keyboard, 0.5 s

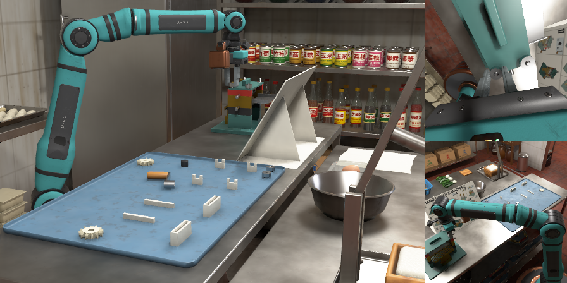R 72 306 2103, 0 100 0, 88 0 -47, 26. Base. Camera 495, 0 25 97, 100 0 0

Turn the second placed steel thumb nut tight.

> e19 z15
